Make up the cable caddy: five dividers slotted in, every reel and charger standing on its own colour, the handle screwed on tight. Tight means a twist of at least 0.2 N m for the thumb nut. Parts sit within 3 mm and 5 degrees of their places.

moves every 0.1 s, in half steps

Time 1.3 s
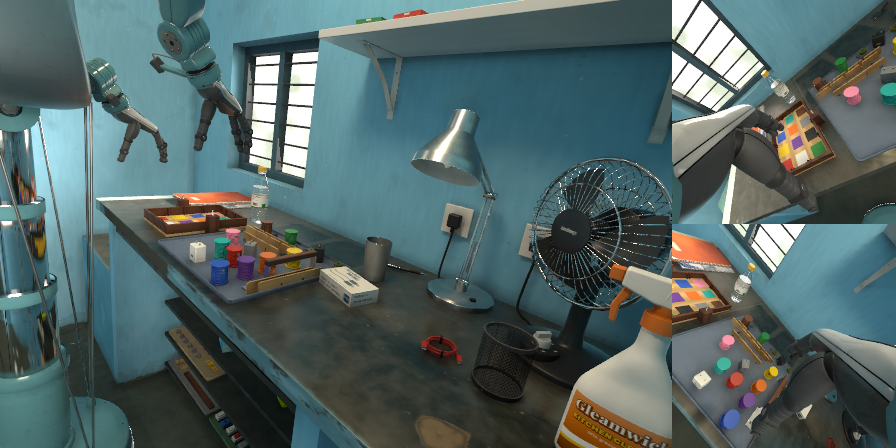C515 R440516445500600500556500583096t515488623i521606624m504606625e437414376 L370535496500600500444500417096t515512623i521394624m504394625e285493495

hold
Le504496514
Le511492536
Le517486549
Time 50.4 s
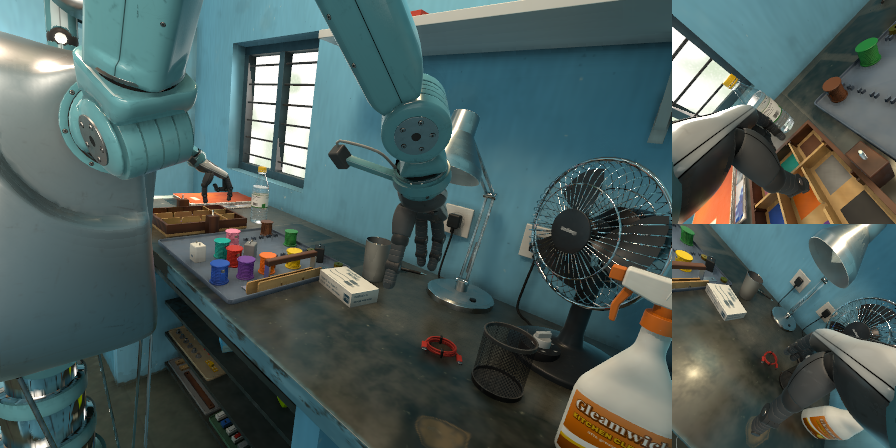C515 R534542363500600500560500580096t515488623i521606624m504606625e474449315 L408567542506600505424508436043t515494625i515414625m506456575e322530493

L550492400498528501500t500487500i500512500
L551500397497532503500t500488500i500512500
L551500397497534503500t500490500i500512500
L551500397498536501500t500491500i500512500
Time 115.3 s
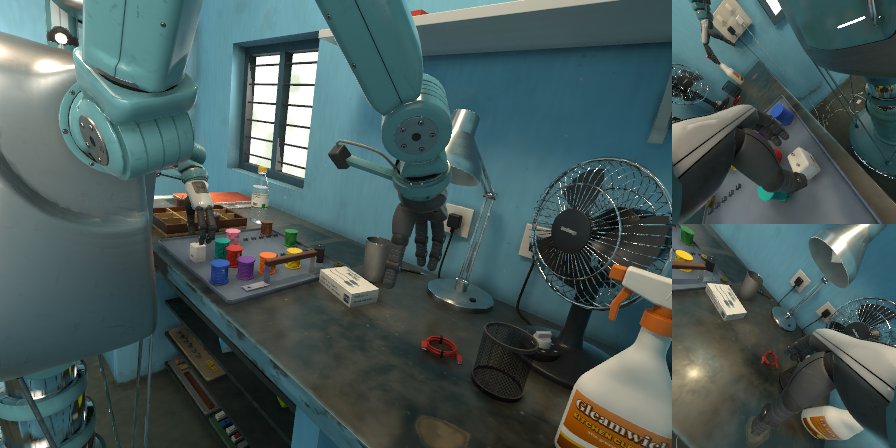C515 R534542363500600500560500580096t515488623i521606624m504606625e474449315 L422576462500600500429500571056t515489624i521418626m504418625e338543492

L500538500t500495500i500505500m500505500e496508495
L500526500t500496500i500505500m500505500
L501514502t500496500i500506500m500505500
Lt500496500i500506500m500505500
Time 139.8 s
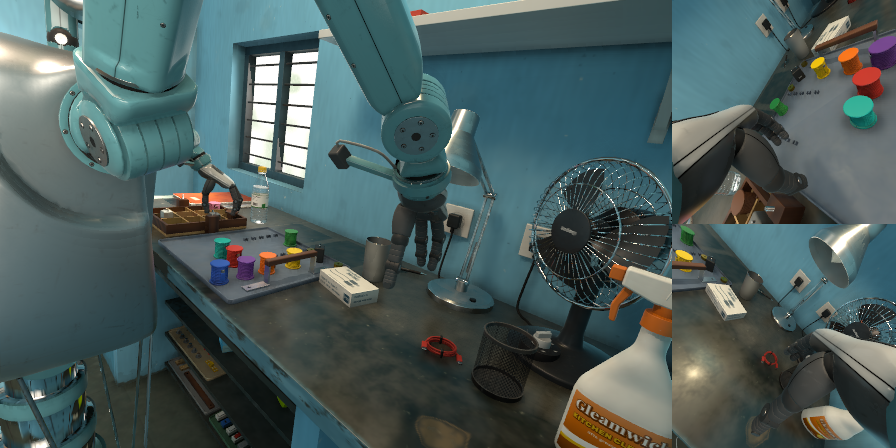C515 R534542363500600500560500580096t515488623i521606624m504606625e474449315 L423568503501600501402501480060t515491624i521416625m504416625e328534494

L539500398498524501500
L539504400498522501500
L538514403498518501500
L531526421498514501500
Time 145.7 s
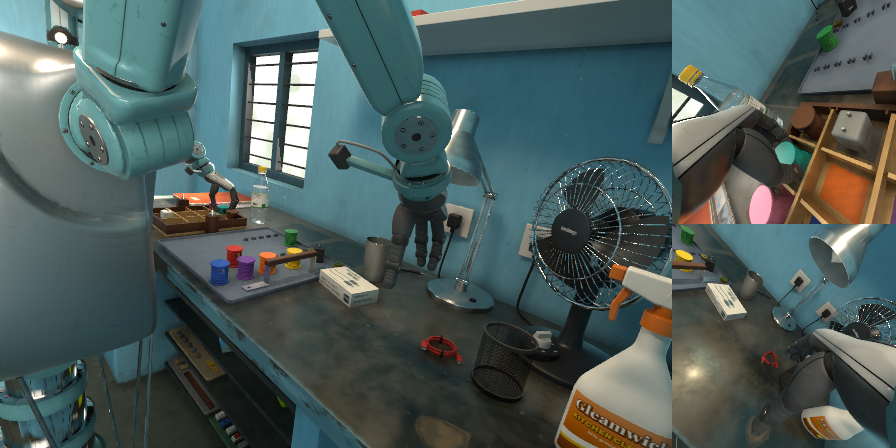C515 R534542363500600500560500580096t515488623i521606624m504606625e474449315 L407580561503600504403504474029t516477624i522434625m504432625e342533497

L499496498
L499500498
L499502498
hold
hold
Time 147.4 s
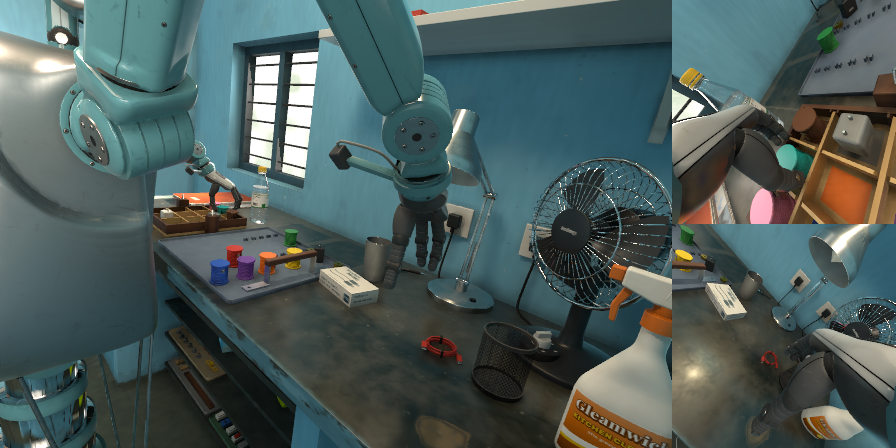C515 R534542363500600500560500580096t515488623i521606624m504606625e474449315 L408580560504600504403505474055t514486624i521416625m504416625e341533497

Lt501515499
Lt501515499
Lt502516499
hold
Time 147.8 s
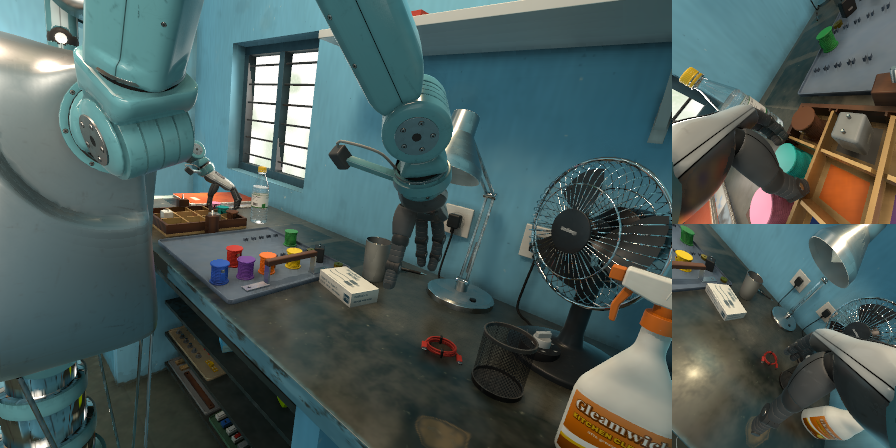C515 R534542363500600500560500580096t515488623i521606624m504606625e474449315 L407580560503600504403504474069t515500623i521416625m504416625e341533497

L497498499t501503500
L504472494t500492501
L511450484t499490501
L526454458t500492501
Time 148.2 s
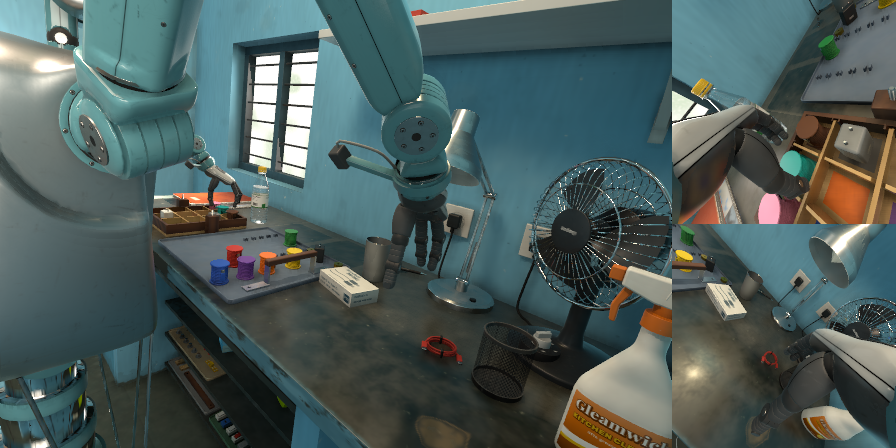C515 R534542363500600500560500580096t515488623i521606624m504606625e474449315 L409574558503600504404504474063t515494624i521416625m504416625e339531497

L541472430500502500500
L553488411498504501500t500498500
L554496409498506501500
L555500406498508501500
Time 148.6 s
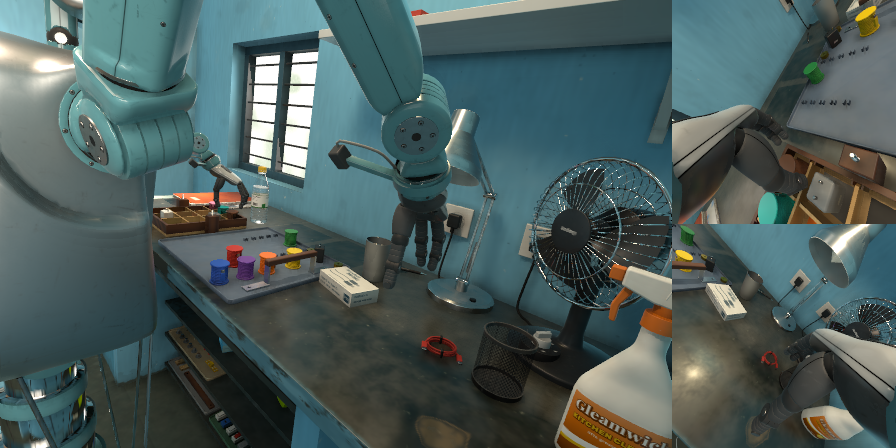C515 R534542363500600500560500580096t515488623i521606624m504606625e474449315 L420571539503600504403504477060t515491624i521416625m504416625e335533496

L556500408497508499500
L556502408498508501500
L554500409498508501500e522508501
L556500408498508501500e527506501
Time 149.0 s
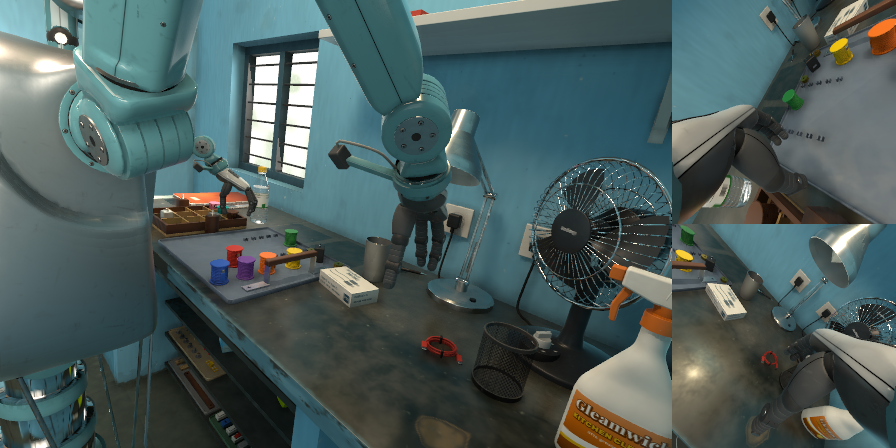C515 R534542363500600500560500580096t515488623i521606624m504606625e474449315 L431571520502600503402503483060t515491624i521416625m504416625e338535495

L556498408498508501500
L556500408496510502500
L554500409496510502500
L554500409498508501500
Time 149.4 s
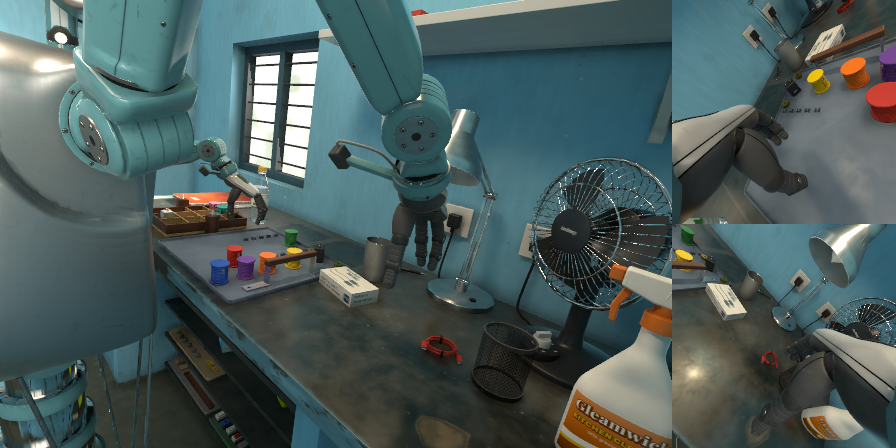C515 R534542363500600500560500580096t515488623i521606624m504606625e474449315 L443571500501600501401501489060t515491624i521416625m504416625e347538495

L556500408498508501500
L556500408498508501500
L554500409498508501500
L554500409500508500500
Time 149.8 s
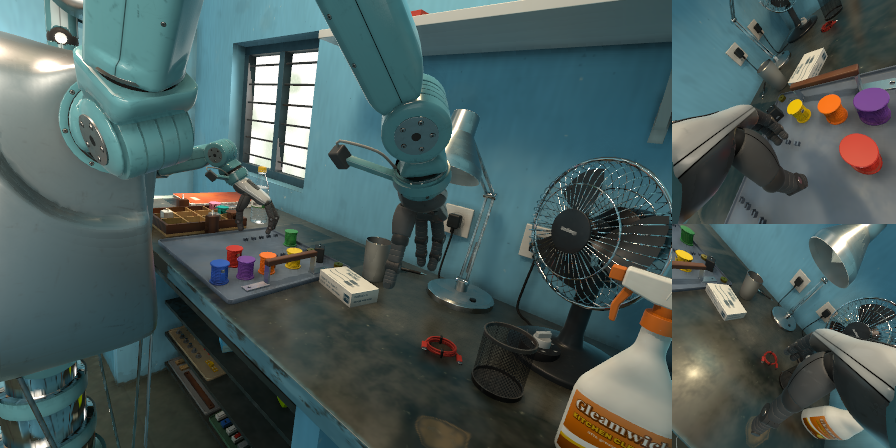C515 R534542363500600500560500580096t515488623i521606624m504606625e474449315 L455571481501600500400501495060t515491624i521416625m504416625e360541493

L554500409501508502500
L554500409499506503500
L552504414498504501500
L540514432499504498500
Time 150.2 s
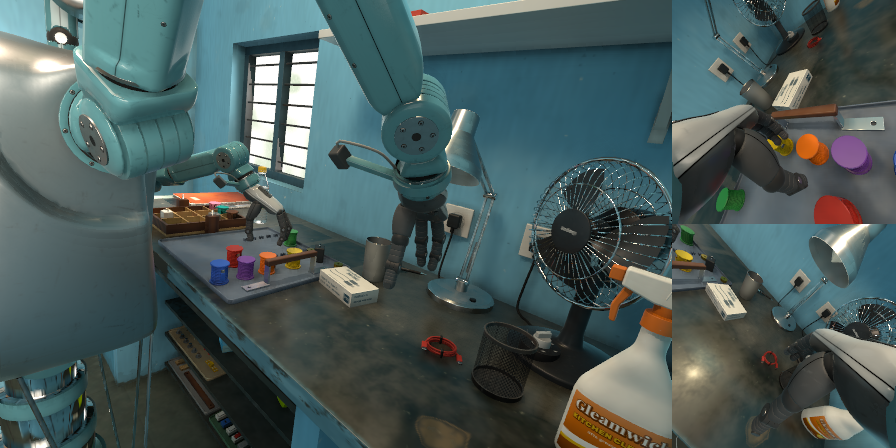C515 R534542363500600500560500580096t515488623i521606624m504606625e474449315 L466572462499600500400499499060t515491624i521416625m504416625e375543487

L528524453
L514518477
hold
L500500500500500500500
hold
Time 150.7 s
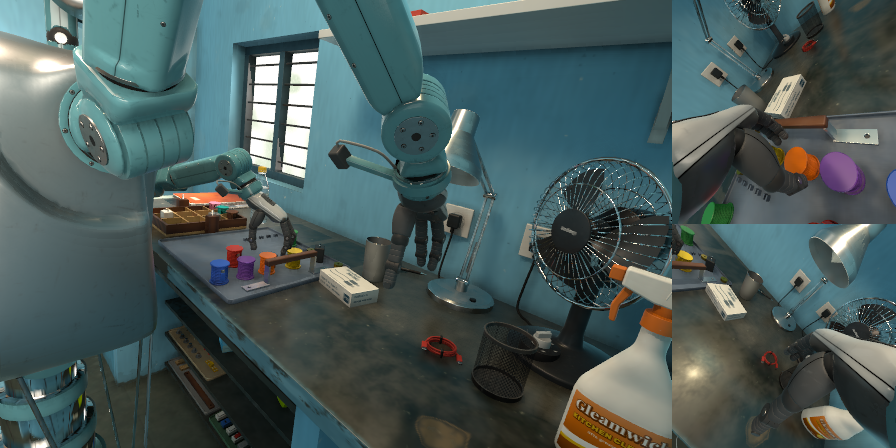C515 R534542363500600500560500580096t515488623i521606624m504606625e474449315 L469575458500600500400500499060t515491624i521416625m504416625e379545484

L498504501t500497500i500503500m500503500
L498518501t500495500i500505500m500505500
L498532501t500495500i500505500m500505500e494508501
L498532501501500502500t500495500i500505500m500505500
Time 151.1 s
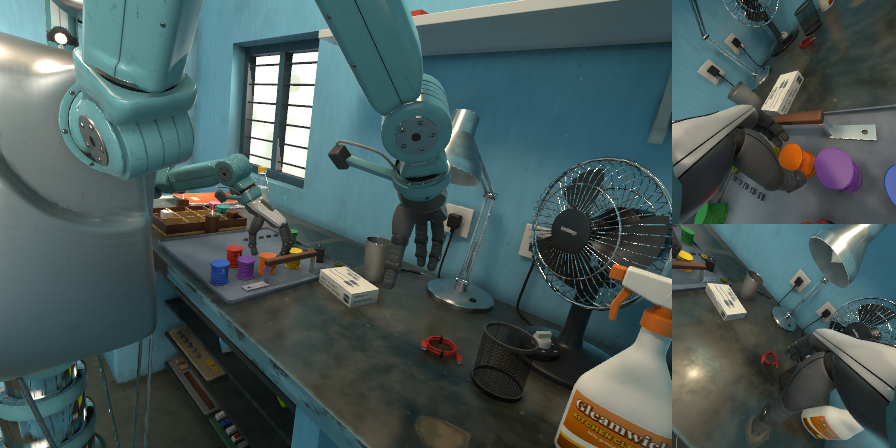C515 R534542363500600500560500580096t515488623i521606624m504606625e474449315 L468579458500600500400500500051t515486624i521420625m504421625e378547484

L498524501t500496500i500505500m500505500
L500512500t500496500i500505500m500505500
Lt500496500i500505500m500505500
Lt500496500i500505500m500505500
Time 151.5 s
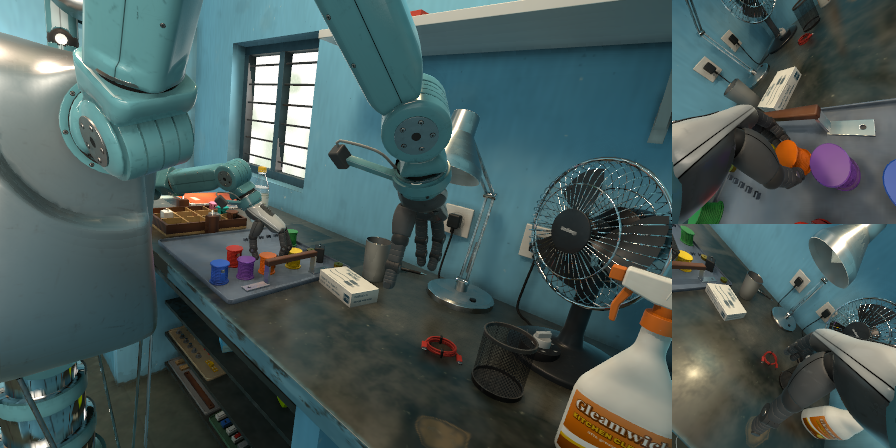C515 R534542363500600500560500580096t515488623i521606624m504606625e474449315 L468582458499600500400499500039t516481624i521427625m504427625e378547483

Lt499496500i500505500m500505500
Lt499496500i500505500m500505500
Lt500499500i500505500m500505500
Lt500496499i500502499m500501499
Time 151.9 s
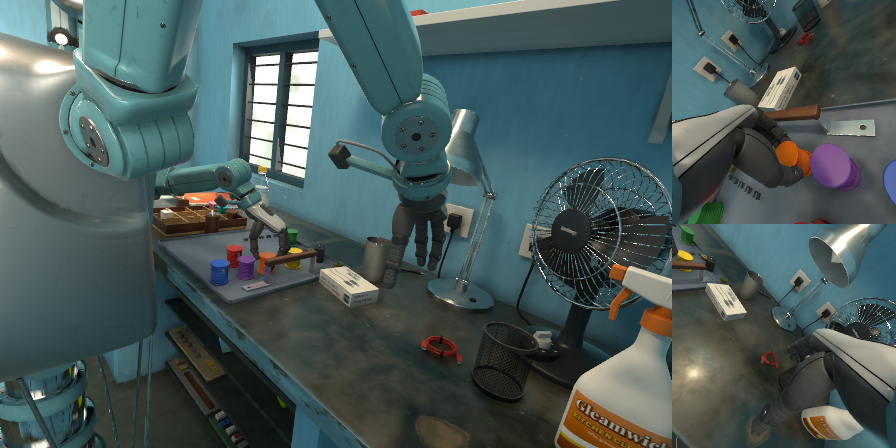C515 R534542363500600500560500580096t515488623i521606624m504606625e474449315 L468582458499600500400499500034t515480625i521432626m504432626e378547483

Lt501485497i500508498m500504498
Lt502474493i500513496m500506497
L500494500t503473492i500516495m500509497
L500472500i499517495m500510497
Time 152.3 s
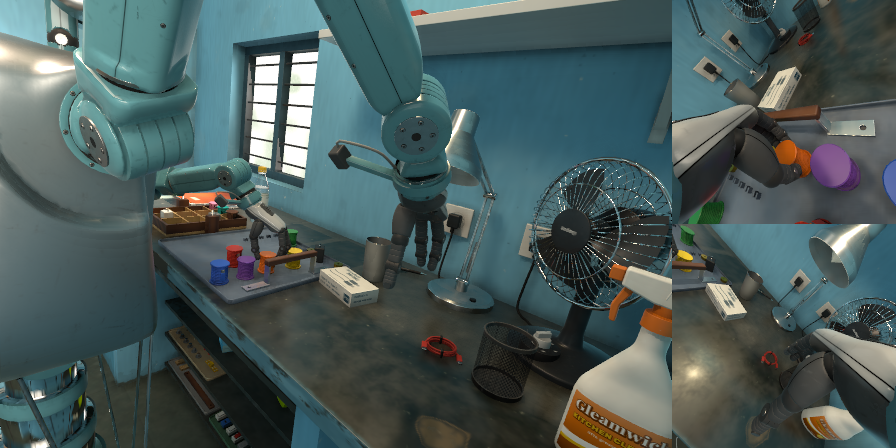C515 R534542363500600500560500580096t515488623i521606624m504606625e474449315 L468581458499600500400499500030t515476624i522432625m504431625e378547483

L499444503
L489420514
L477412527
L461428550
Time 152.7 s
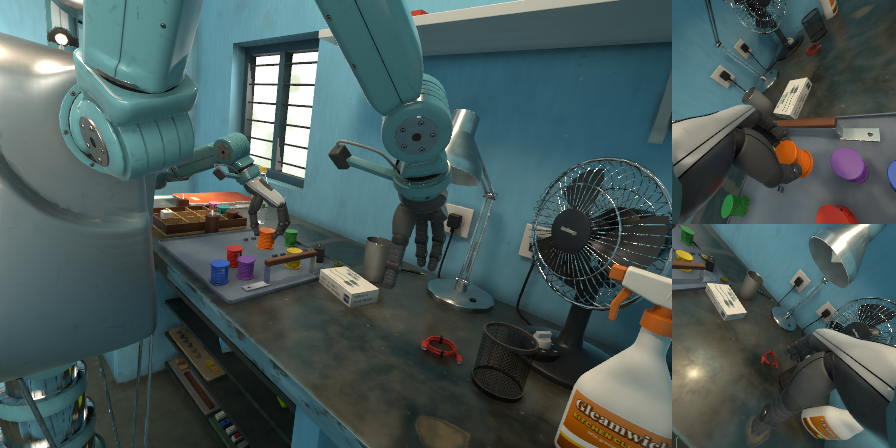C515 R534542363500600500560500580096t515488623i521606624m504606625e474449315 L465564462500600500400500500029t515476624i521432625m504431625e378541487

L446452567500500500500
L438474579501500497500
L436490583
L434500583
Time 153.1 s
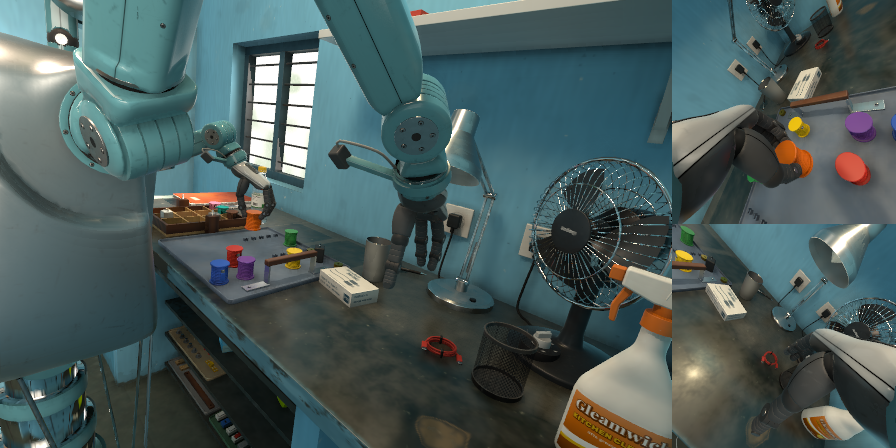C515 R534542363500600500560500580096t515488623i521606624m504606625e474449315 L452560478501600501400501499029t515476624i521432625m504431625e364538494

L434500583
L432500584500500500500
L432500584
L434502583502500499500e425480504
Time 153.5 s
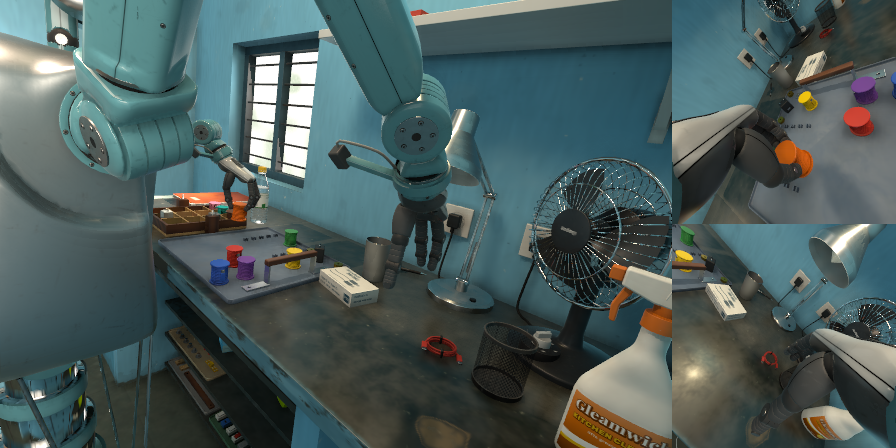C515 R534542363500600500560500580096t515488623i521606624m504606625e474449315 L437560496501600501400501500029t515476624i521432625m504431625e347536496

L434500583
L434500583
L434500583500500500500
L435500585
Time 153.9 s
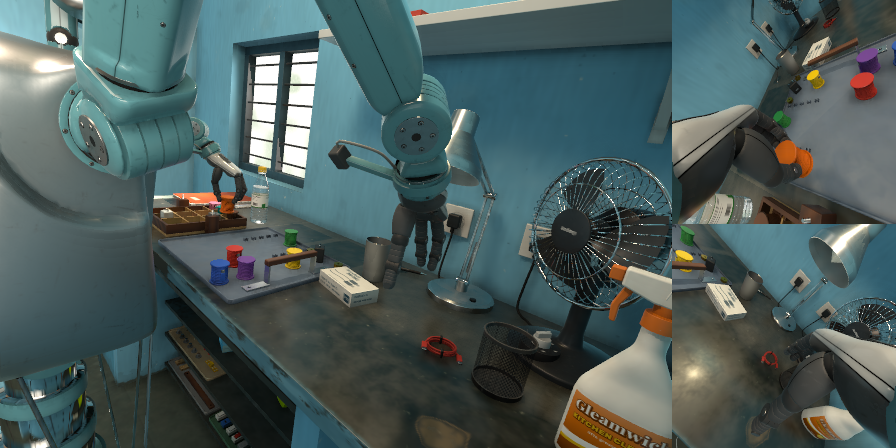C515 R534542363500600500560500580096t515488623i521606624m504606625e474449315 L423560514502600501400502500029t515476624i521432625m504431625e334532496

L434500583502500499500
L434500583
L434500583
L434502583499500498500
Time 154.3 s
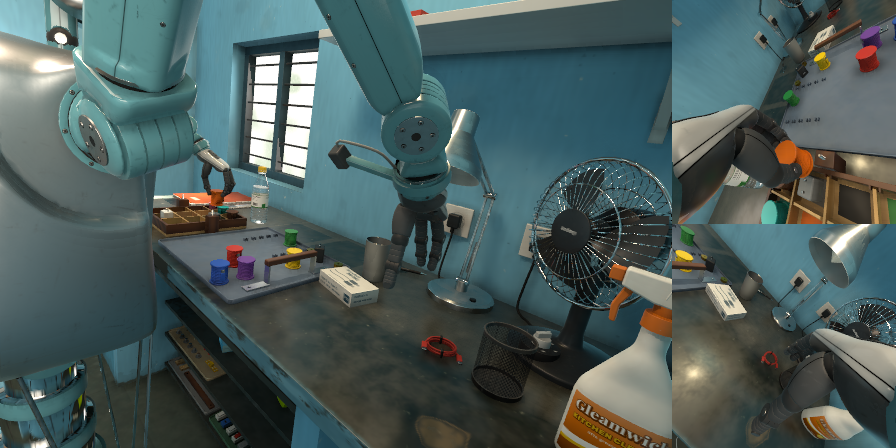C515 R534542363500600500560500580096t515488623i521606624m504606625e474449315 L409560532503600502400503500029t515476624i521432625m504431625e327529495

L433506581
L439526576502500499500
L448548566t501475493m501511497
L465572544
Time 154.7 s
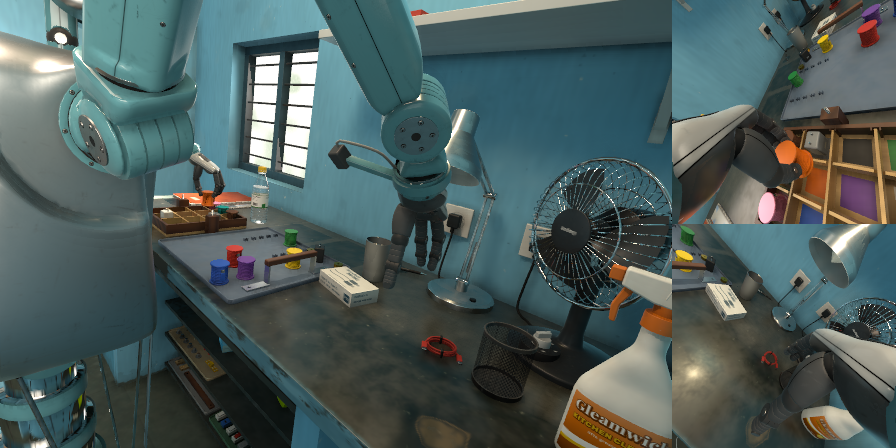C515 R534542363500600500560500580096t515488623i521606624m504606625e474449315 L397567547504600502400504500029t515476624i521432625m504431625e326529495

L480582524
L492572508
L499550503
L500526500
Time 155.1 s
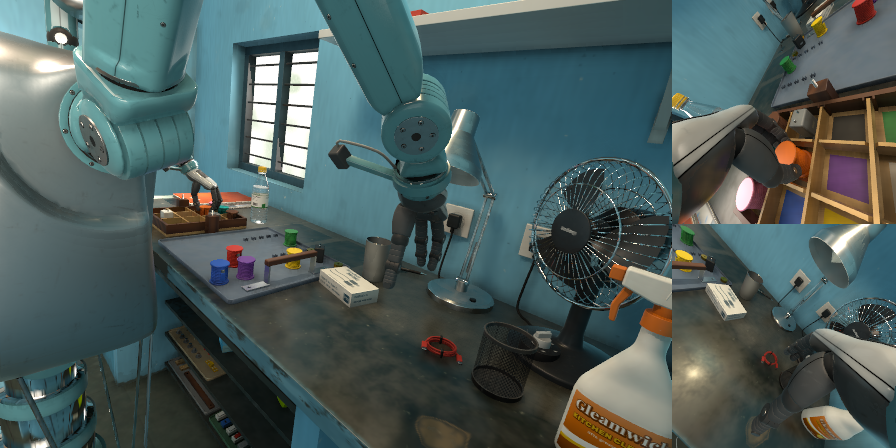C515 R534542363500600500560500580096t515488623i521606624m504606625e474449315 L395580549504600502400504500029t514476624i521433625m504431626e328534494

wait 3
L500502500t501487497i500508498m500505498
Lt501500500i500501500m500501500
Lt500501500i500499500m500499500
Lt500501500i500498500m500498500
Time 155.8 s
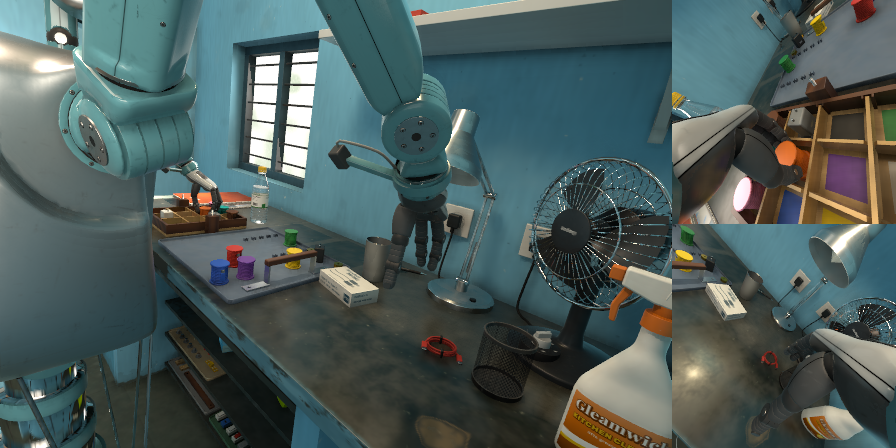C515 R534542363500600500560500580096t515488623i521606624m504606625e474449315 L395581549504600503400504500034t515479624i521431625m504430626e328535493

Lt500501500i500498500m500498500
L500500500t500502500i500497500m500497500
Lt500507500i500492500m500492500
Lt500512500i500487500m500487500
Lt500509500i500489500
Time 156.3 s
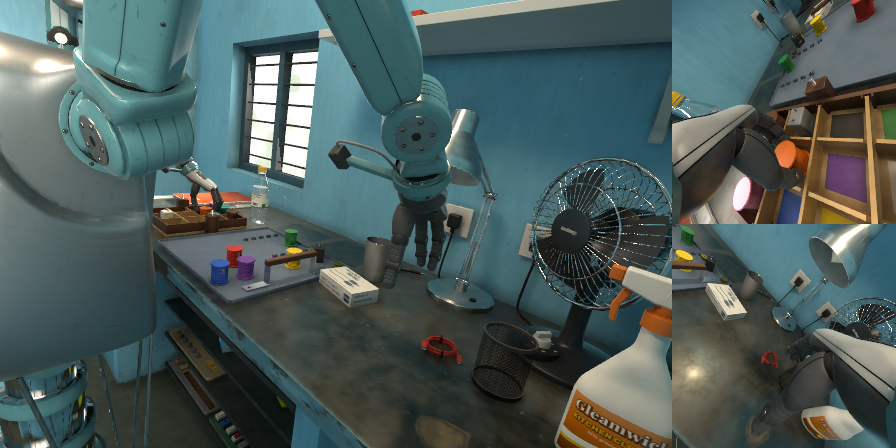C515 R534542363500600500560500580096t515488623i521606624m504606625e474449315 L395581549504600503400504500048t514486624i521425625m504421626e328535493

Li500489500
Lt501504500
Lt502504500i500499500
hold
Lt503504500m500500499
Lt503505500
hold
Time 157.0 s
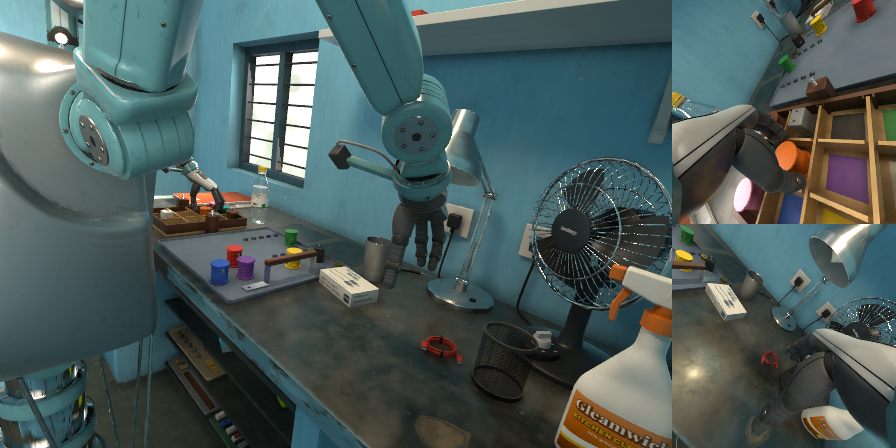C515 R534542363500600500560500580096t515488623i521606624m504606625e474449315 L395581549504600503400504500058t514489624i521416625m504416625e328535493

L501486497
L506460493500498500500t503505500e489482505
L524442479e489478505
L548442460500496500500t499499500e495484504
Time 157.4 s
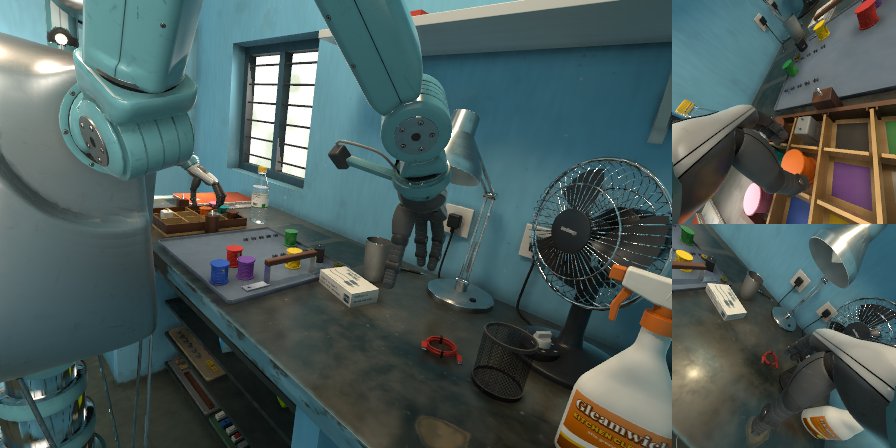C515 R534542363500600500560500580096t515488623i521606624m504606625e474449315 L397574547504600503400504499063t517493624i521416625m504416625e327532494

L567456443498496501500t499498500e503494503
L576476434498494501500t499497500e512502503
L581492430498494501500
L583498429499494498500
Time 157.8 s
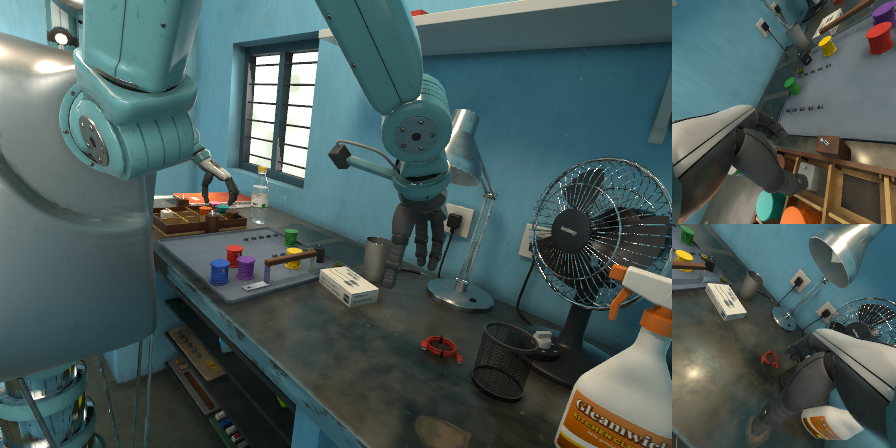C515 R534542363500600500560500580096t515488623i521606624m504606625e474449315 L413568534502600502400503495060t516491624i521416625m504416625e329532495

L583500429499492498500
L583500429498492501500
L583500429498492501500
L583500429498492501500
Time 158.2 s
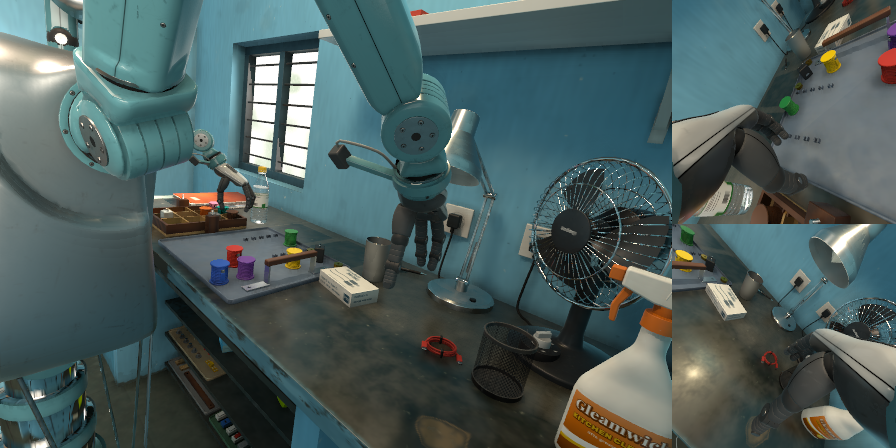C515 R534542363500600500560500580096t515488623i521606624m504606625e474449315 L430568519502600502401502489060t516491624i521416625m504416625e339535496

L581500430498492501500
L581500430500492500500
L583498429500492500500
L583500429498492501500
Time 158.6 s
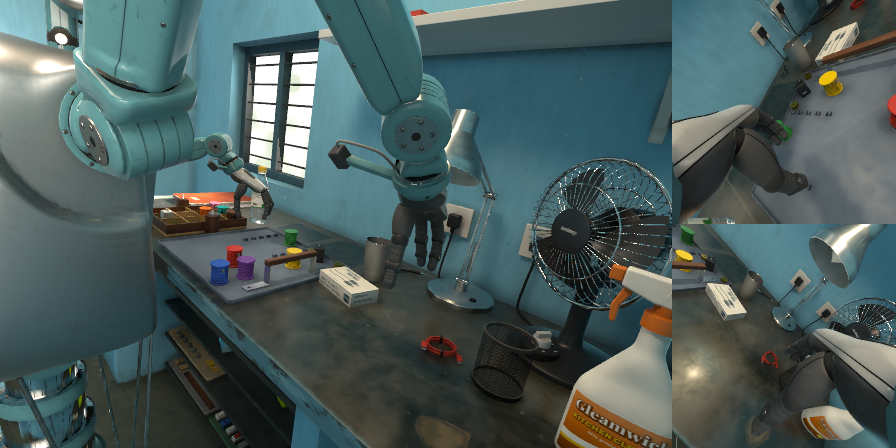C515 R534542363500600500560500580096t515488623i521606624m504606625e474449315 L448568504501600501401501483060t516491624i521416625m504416625e354538495

L581500430498492501500
L581500430500492500500e582500482
L580500428500494500500
L583500429500494500500
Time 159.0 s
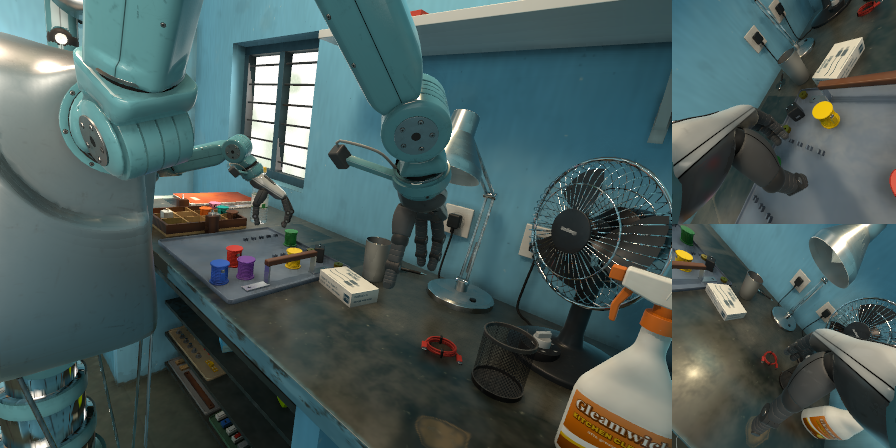C515 R534542363500600500560500580096t515488623i521606624m504606625e474449315 L465568489500600500402500478060t516491624i521416625m504416625e372539491

L581506430500494500500
L579512431500496500500
L565524443500496500500
L542538462
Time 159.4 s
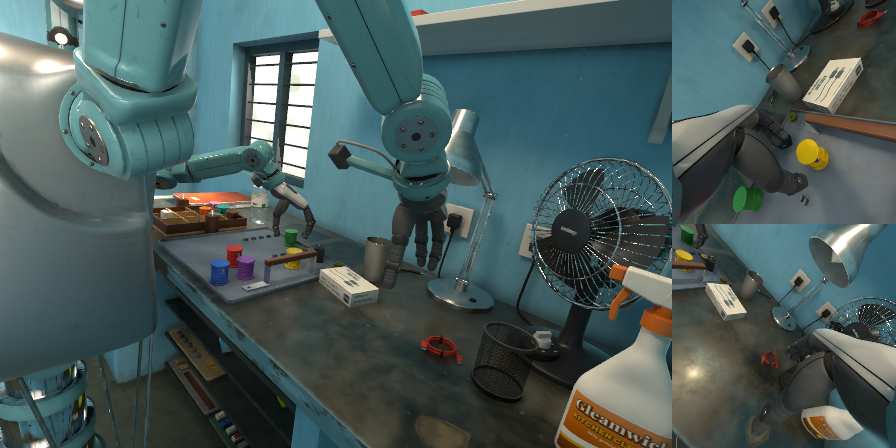C515 R534542363500600500560500580096t515488623i521606624m504606625e474449315 L482570475499600500403499474060t516491624i521416625m504416625e389539482

L520536480
L506520493
hold
hold
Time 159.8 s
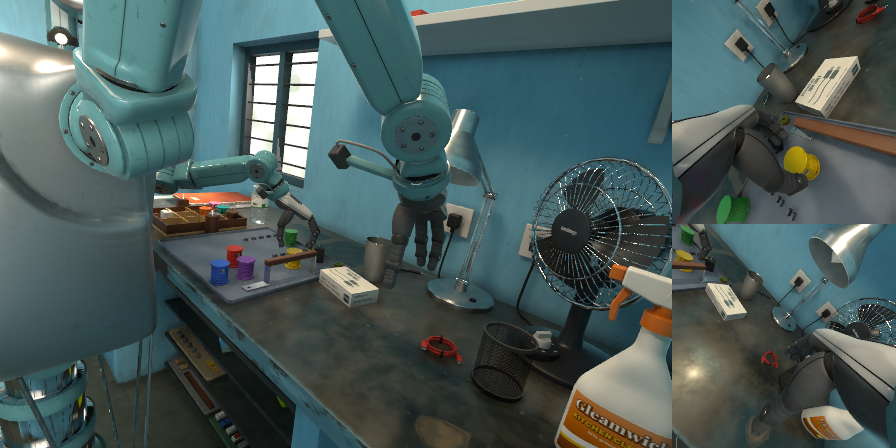C515 R534542363500600500560500580096t515488623i521606624m504606625e474449315 L484575472500600500403500474060t516491624i521416625m504416625e391541480

hold
L499516503t499494500i500505500m500505500
L498532501
L498534501t500495500i500505500
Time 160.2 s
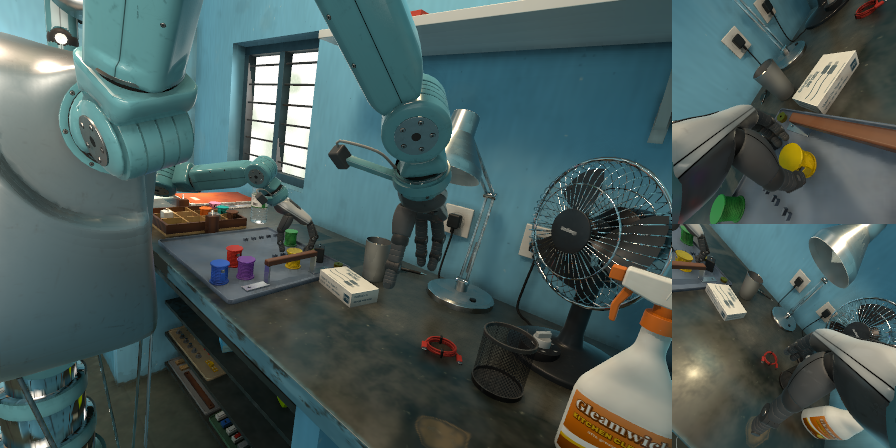C515 R534542363500600500560500580096t515488623i521606624m504606625e474449315 L484579472500600500403500474051t515486624i521420625m504420625e390543479

L500522500t500496500i500505500m500504500
L500512500t500496500i500505500m500504500
Li500505500m500504500
Lt500497500i500505500m500504500
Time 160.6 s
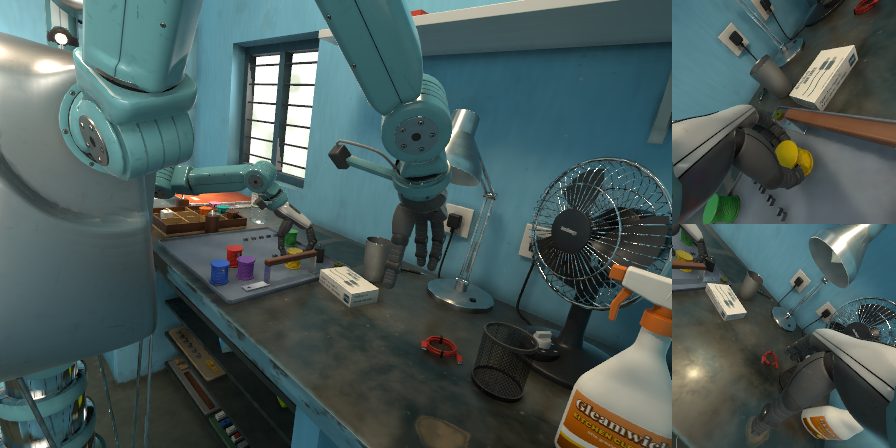C515 R534542363500600500560500580096t515488623i521606624m504606625e474449315 L484582472500600500403500474042t515482624i521426625m504425625e389544479

Lt500496500i500505500m500504500
Li500505500m500504500
Lt500496500i500505500m500504500
Lt500501500i500499500m500504500
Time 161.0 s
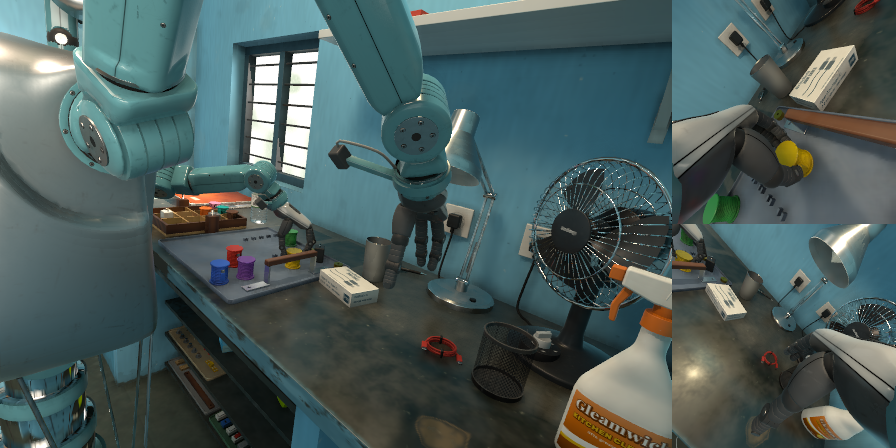C515 R534542363500600500560500580096t515488623i521606624m504606625e474449315 L484582472500600500403500474035t515480624i521430626m504430625e389544479

Li500499500m500504501
Lt500499500i500502500m500499501
L500494500t501488498i500508498m500501499
L500470500t501482496i500511497m500503498
L497440503t501487498i499508498e503470516
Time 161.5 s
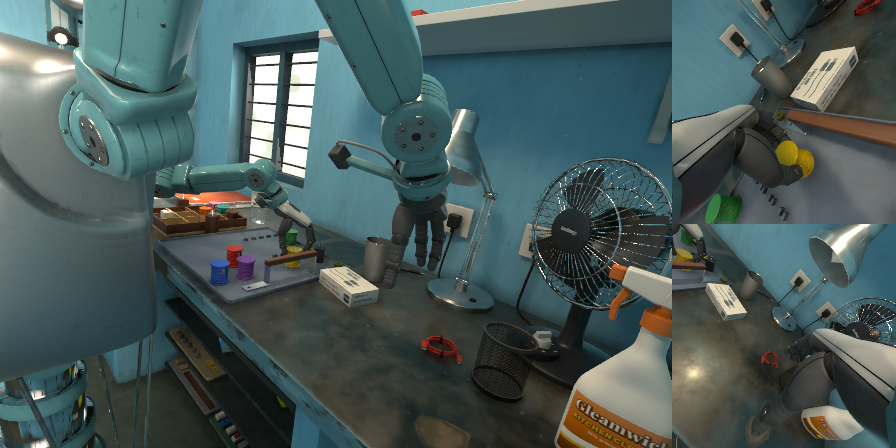C515 R534542363500600500560500580096t515488623i521606624m504606625e474449315 L484579472500600500403500474031t515477624i522431625m504431625e390543479

L483418512500502500500t501486498i499510498m500504499e495460528
L465412524500504500500t501484496i499512497m500505498
L443430540500504500500t502481495i499514496m500506498
L425454552500504500500t502479494i499516496m500507498
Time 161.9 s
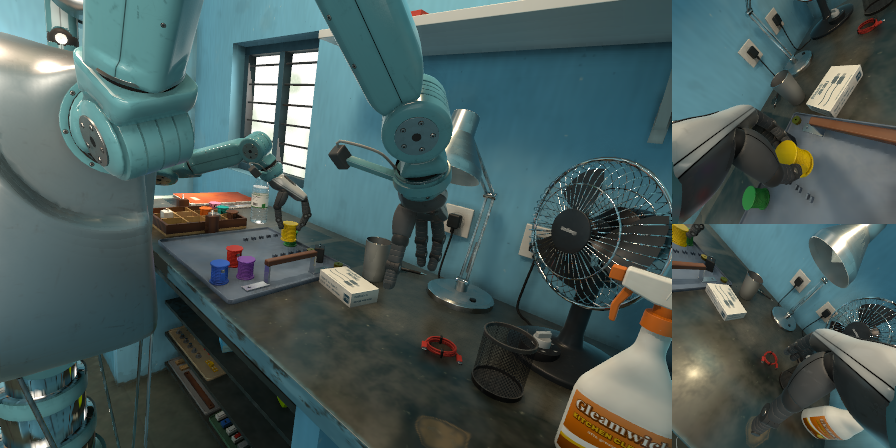C515 R534542363500600500560500580096t515488623i521606624m504606625e474449315 L477563477501600501403501476030t515476624i521431625m504431625e385536486

L413478560500504500500t502477493i499517495m500508498
L407494562500506500500t502476492i499518494
L406500565500506500500m501508497
L408500564500506500500t502476493
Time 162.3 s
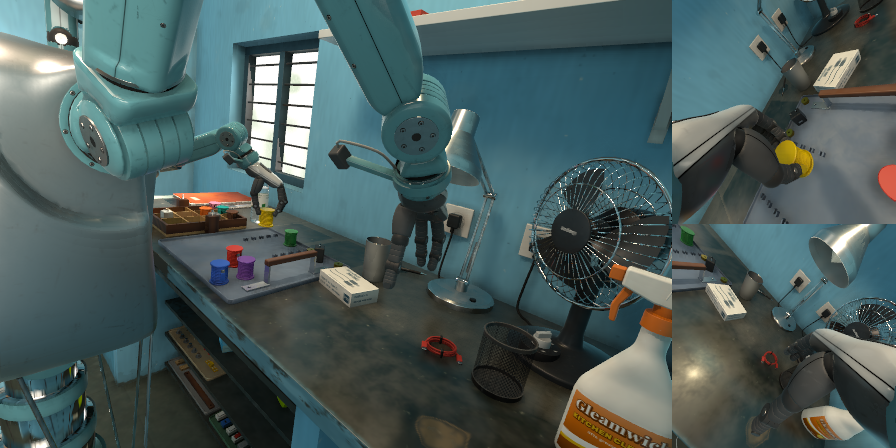C515 R534542363500600500560500580096t515488623i521606624m504606625e474449315 L458560490501600501402502479030t515476624i521432625m503431625e366537494

L408500564500506500500
L408502564500506500500
L408500564500508500500
L407500562501508502500e409480502
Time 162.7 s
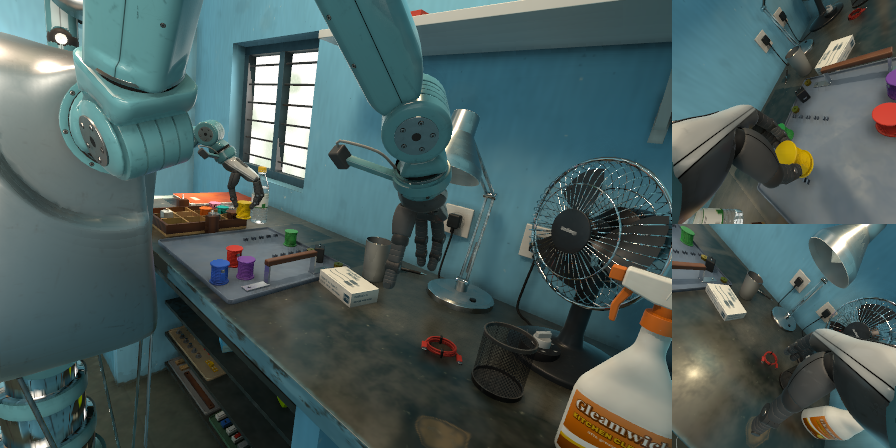C515 R534542363500600500560500580096t515488623i521606624m504606625e474449315 L438560504502600501401502484030t515476624i521432625m504431625e346536496

L407500562500506500500e411478497
L410500563500506500500e418480492
L410500563500506500500e425480489
L408500564500506500500
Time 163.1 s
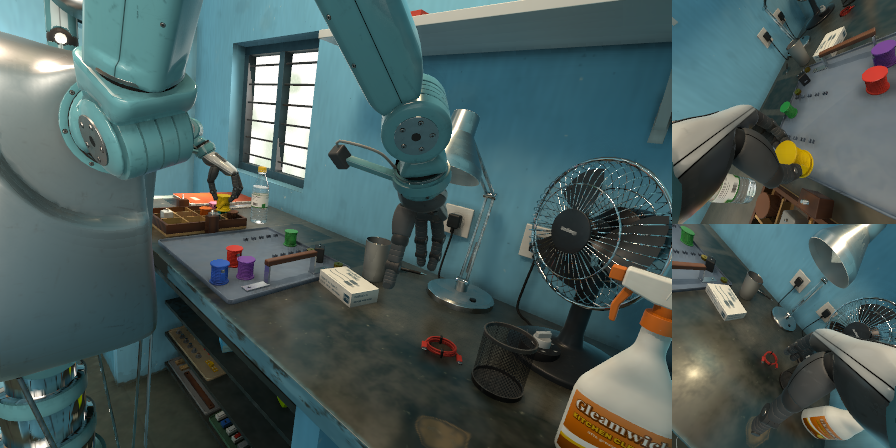C515 R534542363500600500560500580096t515488623i521606624m504606625e474449315 L419560517503600502401503489030t515476624i521432625m504431625e328531495

L408502564500506500500
L408500564502506499500
L407500562502506499500
L409500561500506500500
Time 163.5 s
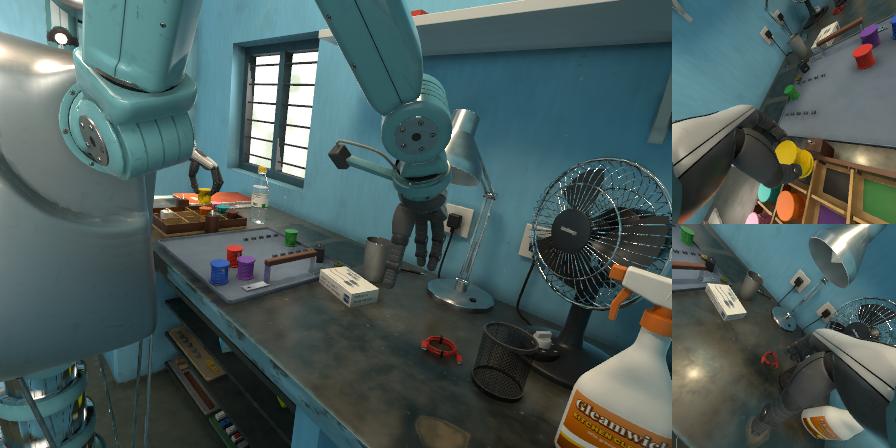C515 R534542363500600500560500580096t515488623i521606624m504606625e474449315 L399560530504600502400504494030t515476624i521432625m504431625e316527491

L410500563500506500500
L410506563501506502500
L413522560503504501500
L423544553502504499500t501475493i500517495
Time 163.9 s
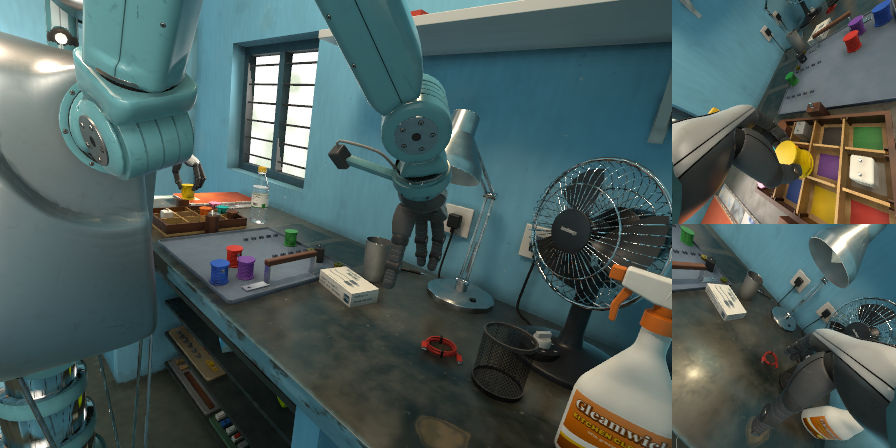C515 R534542363500600500560500580096t515488623i521606624m504606625e474449315 L380561543504600502400504498030t515476624i521432625m504431625e311525489

L446570537
L471584519501502502500
L490576507
L496554502
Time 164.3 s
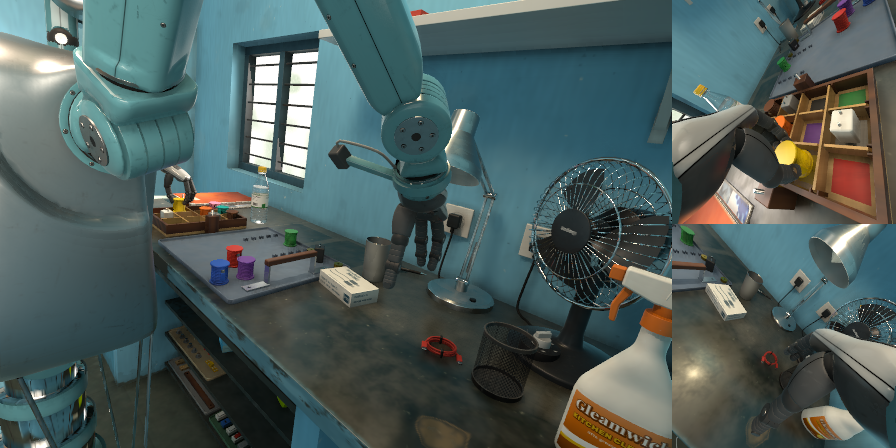C515 R534542363500600500560500580096t515488623i521606624m504606625e474449315 L372577549504600502400504500030t514476624i522432625m504431625e313530488

L500530500
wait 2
Lt502481495i499513496m500506498
Lt501494499i499504499m500502500
Lt500501500i500499500m500499500
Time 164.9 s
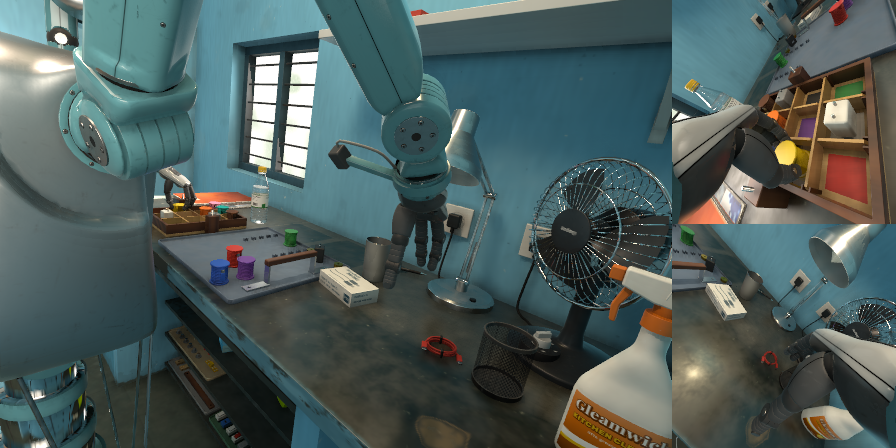C515 R534542363500600500560500580096t515488623i521606624m504606625e474449315 L372581549504600503400504500031t514477624i522432625m504430625e313531488

Lt500501500i500499500m500499500
Lt500501500i500499500m500498500
Lt500502500i500498500m500498500
Lt500505500i500494500m500494500
Lt501510500i500488500m500489500
Lt501510500i499488500m500489500
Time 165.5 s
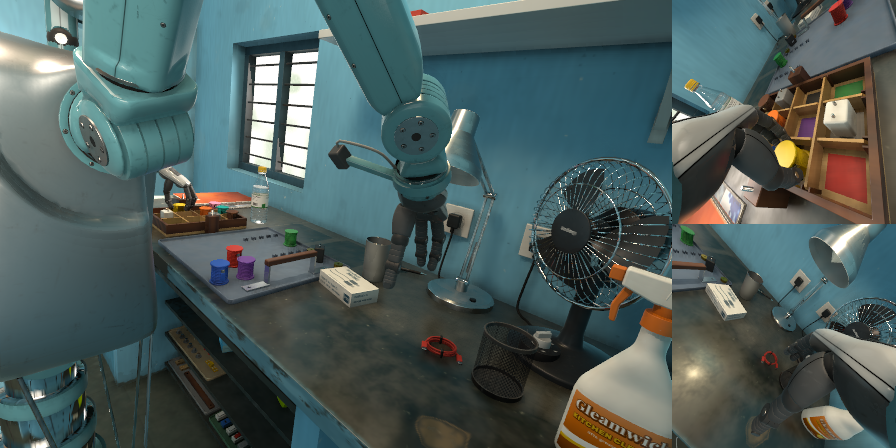C515 R534542363500600500560500580096t515488623i521606624m504606625e474449315 L372581549504600503400504499044t514484624i522426625m504423625e313531488

Li499488500
Lt501505500i500489500
Lt501505500i500495500
Li500501500
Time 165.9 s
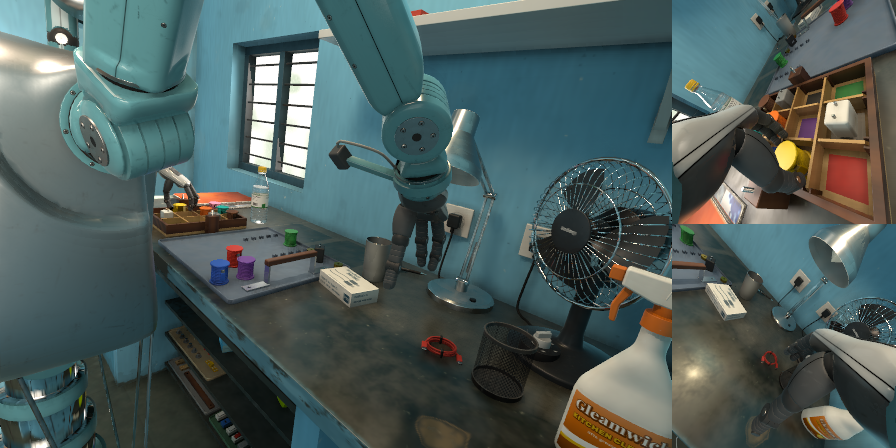C515 R534542363500600500560500580096t515488623i521606624m504606625e474449315 L372581549504600503400504500059t514488624i521414625m504416625e313531488

Lt502505501
hold
Lt502506501
L499498498t502506500
L502474495e490482502
L507450486t503506500
